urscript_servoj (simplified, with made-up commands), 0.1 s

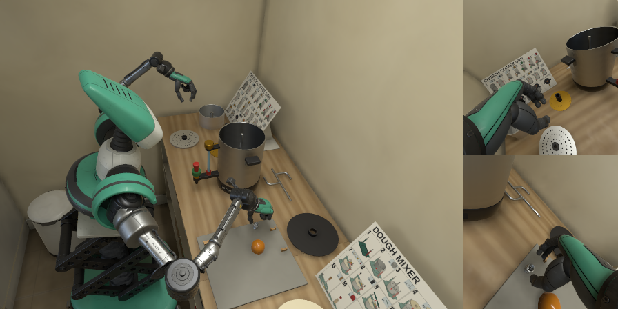R joints 79 67 -62 117 62 -68 35, 554 -225 67, -1 -1 -100, 97 24 -1, 43, tips 15 18 124, 23 76 126, 6 76 125, -10 40 66, -21 39 60. L joints 138 107 -81 122 108 -84 16, 395 375 284, 8 -25 -96, -98 14 -12, 25, tips 15 -27 124, 23 -66 126, 6 -67 125, -10 -40 66, -21 -39 60. Torso joints 144. Base. Camera 166 -917 1034, 27 72 -64, 95 -30 6
right: servoj([1.3836, 1.1692, -1.0822, 2.0382, 1.0865, -1.1831, 0.6175])
right: rq_move(140)
right: set_thumb([0.015, 0.018, 0.124])
right: set_index([0.023, 0.076, 0.126])
right: set_middle([0.006, 0.076, 0.125])
right: set_ring([-0.010, 0.040, 0.066])
right: set_little([-0.021, 0.039, 0.060])
left: servoj([2.4126, 1.8603, -1.4160, 2.1230, 1.8822, -1.4601, 0.2880])
left: rq_move(189)
left: set_thumb([0.015, -0.027, 0.124])
left: set_index([0.023, -0.066, 0.126])
left: set_middle([0.006, -0.067, 0.125])
left: set_ring([-0.010, -0.040, 0.066])
left: set_little([-0.021, -0.039, 0.060])
set_torso([0.144])
set_base([0.000, 0.000, 0.0000])

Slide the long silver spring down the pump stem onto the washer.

right: servoj([1.3689, 1.1720, -1.0880, 2.0418, 1.0719, -1.1687, 0.6239])
right: rq_move(158)
right: set_thumb([0.015, 0.023, 0.124])
right: set_index([0.023, 0.071, 0.126])
right: set_middle([0.006, 0.071, 0.125])
left: set_index([0.023, -0.067, 0.125])
left: set_little([-0.021, -0.039, 0.059])
set_base([0.000, 0.000, 0.0001])
